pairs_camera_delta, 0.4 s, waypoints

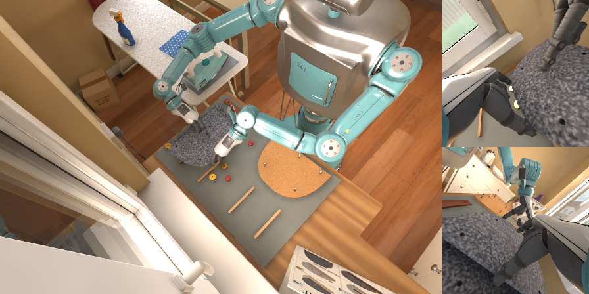R -86 -66 1124, 35 65 67, 60 39 -69, 74, tips 15 -14 122, 15 105 124, 6 44 75. L 9 29 1090, -1 37 93, 69 -67 27, 72, tips 15 12 122, 15 -105 123, 6 -44 75. Base. Camera 1043, -12 -46 -88

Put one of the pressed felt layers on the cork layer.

R: position x=+2 y=+1 z=-2 rotation rx=-0.3 ry=+0.2 rz=-0.2 grip=-16 thumb thumb_x=+1 thumb_y=+14 thumb_z=+4 index index_x=+0 index_y=+0 index_z=+0 middle middle_x=+0 middle_y=+0 middle_z=+1 | L: position x=-2 y=-3 z=+1 rotation rx=+0.2 ry=-0.1 rz=+0.2 grip=-16 thumb thumb_x=+5 thumb_y=-4 thumb_z=+1 index index_x=+2 index_y=+8 index_z=+3 middle middle_x=+0 middle_y=+0 middle_z=+1 | base forward=+0 left=+0 turn_left=+0.0
